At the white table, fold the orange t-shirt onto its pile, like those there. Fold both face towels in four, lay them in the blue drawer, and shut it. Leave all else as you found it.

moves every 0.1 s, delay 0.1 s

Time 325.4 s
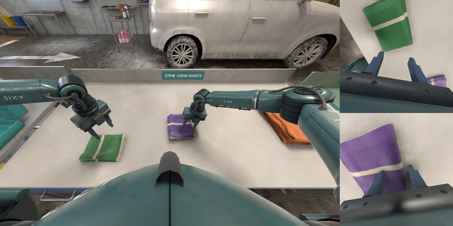C548 R524642350486599500599514501054e582555305 L427606318500600500550500587058e371527273 E500548

R500503500
R500503500
R500503500
hold
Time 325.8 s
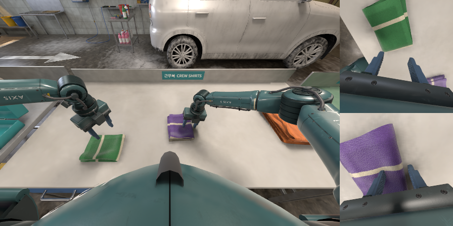C548 R524643350486599500599514501054e581555305 L427606318500600500550500587058e371527274 E500548

R500502500
hold
hold
R500501500500500500491
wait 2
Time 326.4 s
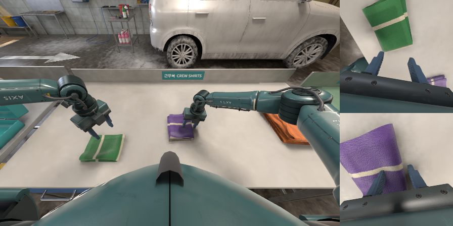C548 R524643350486599500599514502051e582555305 L427606318500600500550500587058e371527274 E500548

hold
R501502500500500499492
hold
R502501500
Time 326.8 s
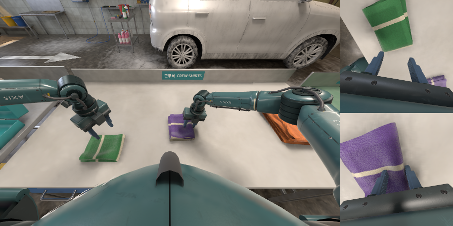C548 R523643350485599500599515502041e581555305 L427606318500600500550500587058e371527274 E500548

hold
hold
R501502500500500500493
hold
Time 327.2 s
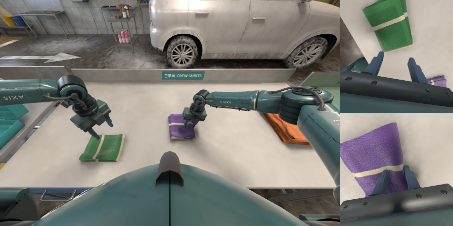C548 R524642350486599500599514502037e582555305 L427606318500600500550500587058e371527274 E500548

hold
hold
R501501499499501499492
hold
